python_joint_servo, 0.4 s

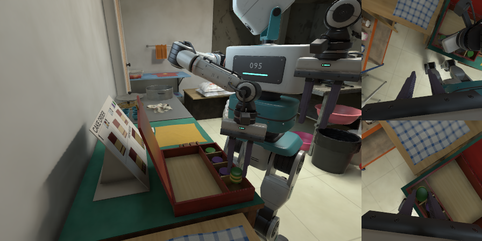R joints 102 -4 -108 95 91 -69 81, 389 95 876, 16 5 -99, 31 -95 0, 37. L joints 103 64 -67 136 -60 109 -101, 270 241 1059, 0 0 -100, 0 -100 0, 40. Torso joints 345. Base. Camera 854 331 1260, -63 -68 -38, -73 69 -2
right.servo_j([1.785, -0.063, -1.890, 1.664, 1.586, -1.196, 1.406])
right.gripper.move(0.037)
left.servo_j([1.792, 1.116, -1.162, 2.375, -1.041, 1.903, -1.770])
left.gripper.move(0.040)
torso.move(0.345)
base.move(0.000, 0.000, 0.000)

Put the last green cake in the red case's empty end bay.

right.servo_j([1.764, -0.071, -1.905, 1.653, 1.563, -1.179, 1.411])
right.gripper.move(0.035)
left.servo_j([1.791, 1.118, -1.161, 2.375, -1.041, 1.902, -1.772])
